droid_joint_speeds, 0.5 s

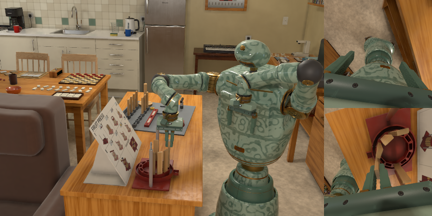R joints 108 26 -92 86 -121 111 -15, 554 -114 160, 1 0 -100, 63 -77 1, 9. L joints 147 24 -105 136 148 -79 121, 288 73 226, 0 0 -100, 0 -100 0, 110. Torso joints 249. Base. Camera 1534 828 832, -66 -67 -35, -72 70 2

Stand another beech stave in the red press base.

[-0.05, 0.01, -0.01, 0.01, -0.02, -0.04, 0.02, 1.00, 0.00, 0.00, 0.00, 0.00, 0.00, 0.00, 0.00, 0.00, 0.000, 0.000, 0.000, 0.000]
